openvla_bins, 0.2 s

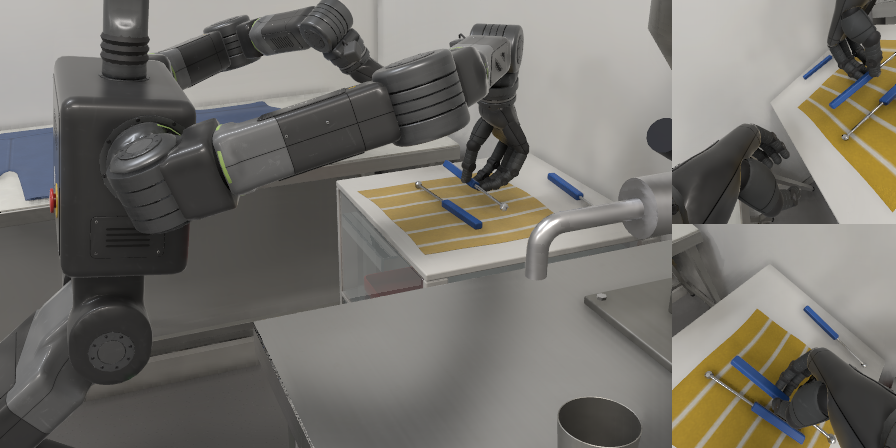R 221 -75 1325, -45 84 30, 79 23 56, 9, tips 16 36 124, 21 61 125, 4 59 126, -13 54 122, -27 55 109. L 94 -165 1482, 3 91 41, -97 12 -21, 40, tips 15 -20 124, 21 -74 126, 4 -74 125, -12 -75 122, -28 -77 109. Base. Camera 749, -3 -91 -41

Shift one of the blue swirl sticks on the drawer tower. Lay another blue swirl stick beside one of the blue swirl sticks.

121 139 130 126 123 125 0 128 128 128 128 128 128 128 128 128 128 128 128 128 128 128 128 128 128 128 128 128 105 128 128 128 128 128 128 128 128 128 128 128 128 128 128 128 128 128 128
